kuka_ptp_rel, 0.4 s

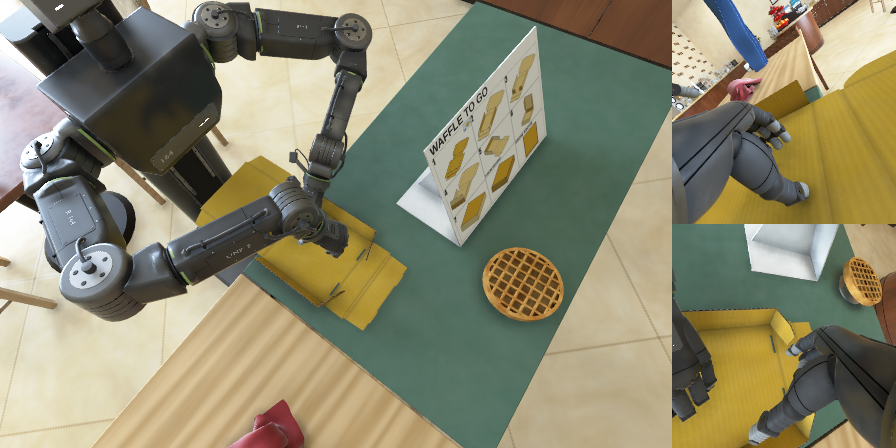R joints 98 20 -99 90 88 -68 32, 516 1 116, -26 -21 -94, 73 60 -33, 60, tips 12 -11 103, 13 87 105, 5 37 63, -8 34 56, -18 33 51. L joints 68 50 -92 118 85 -29 -12, 402 23 24, -6 -30 -95, -29 92 -27, 46, tips 10 -6 104, 18 -65 105, 3 -64 105, -11 -65 102, -23 -67 92. Torso joints 650. Base. Camera 751 -170 826, -31 28 -91, 79 60 -8

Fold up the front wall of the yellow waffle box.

R: PTP_REL {A1 -2.76, A2 0.26, A3 -0.32, A4 -9.01, A5 -4.99, A6 7.56, A7 5.11}
R: GRIP(60.3)
L: PTP_REL {A1 -1.69, A2 0.14, A3 -1.38, A4 8.54, A5 -11.87, A6 -0.98, A7 8.44}
L: GRIP(40.7)
L: SET_thumb({thumb_x 3.3, thumb_y -13.9, thumb_z 1.2})
